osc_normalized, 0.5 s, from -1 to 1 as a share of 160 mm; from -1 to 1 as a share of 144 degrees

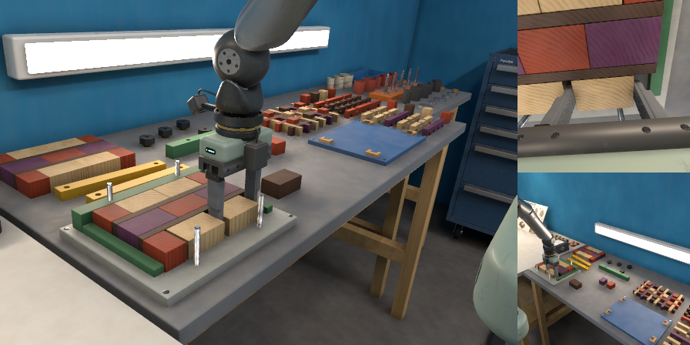R 475 215 42, -1 0 -100, 0 -100 0, 71. Base. Camera 100 683 351, 54 -75 -38, -79 -60 7

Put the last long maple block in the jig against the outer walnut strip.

[0.002, -0.006, 0.097, -0.001, -0.001, 0.000, -0.56, 0.000, 0.000, 0.000]
